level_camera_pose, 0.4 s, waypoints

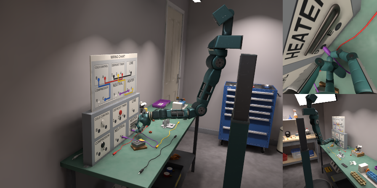R -24 605 1506, -57 81 17, 77 59 -23, 16, tips 0 30 106, 9 5 148, -7 4 146. Base. Camera 1504, 1 21 98, 100 -3 0
R494651626443581517577559477016t500500500i500500500m500500500 B500500500

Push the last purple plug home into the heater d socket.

R491651628443580517577560476022t500499500i479488484m520489485
